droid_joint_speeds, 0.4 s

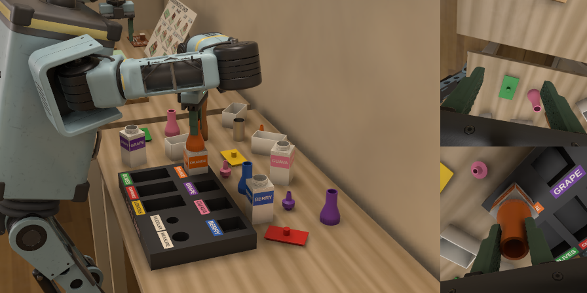R joints 118 36 -105 125 -88 79 129, 361 -126 174, 0 0 -100, -66 -75 0, 29. L joints 102 85 -66 119 99 -108 -64, 349 435 293, 0 0 -100, 99 -17 0, 71. Torso joints 476. Base. Camera -287 -1472 829, 43 80 -43, 88 -48 -1

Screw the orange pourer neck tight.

[-0.01, 0.00, 0.01, -0.01, 0.01, 0.01, 0.55, 0.79, 0.00, 0.00, 0.00, 0.00, 0.00, 0.00, 0.00, 0.36, 0.000, 0.000, 0.000, 0.000]
